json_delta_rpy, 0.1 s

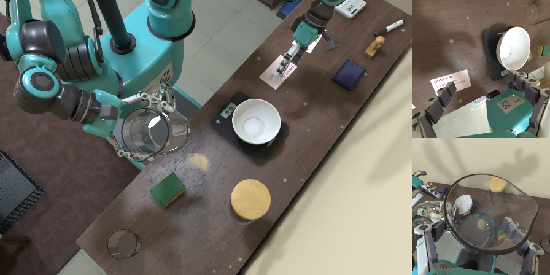R 381 -195 1109, 65 44 -62, 23 -89 -39, 104. L 472 244 939, 0 -42 -91, 0 -91 42, 116. Camera 625 -315 1760, -22 26 -94, 76 65 0

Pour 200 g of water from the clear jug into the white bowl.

{"right": {"position": {"x": -4.1, "y": 18.9, "z": -9.7}, "rotation": {"roll": 1.3, "pitch": 1.5, "yaw": 3.5}, "grip": 0.81}}
